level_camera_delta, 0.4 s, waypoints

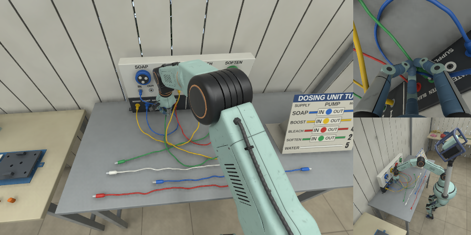R -51 608 571, -1 99 13, -33 -13 94, 0, tips 0 -6 147, 11 5 148, -5 3 148. Base. Head -6 49. Camera 676, 0 75 66, 100 0 0

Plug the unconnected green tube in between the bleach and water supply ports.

R500503508493495499507t500515492i480490488m518490487 B500500500
